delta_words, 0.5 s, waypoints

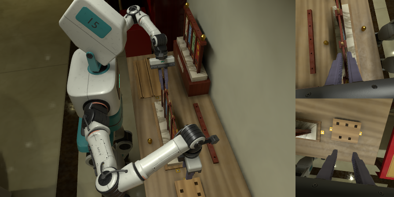R 105 933 417, 0 100 0, 15 0 -99, 40. L 38 1001 938, 7 90 -43, -99 0 -15, 13. Base. Camera 2029, -4 76 65, 100 6 0

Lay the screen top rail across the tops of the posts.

R right 0 tipaway 0 L up 13 away 1 open 9 B500500500
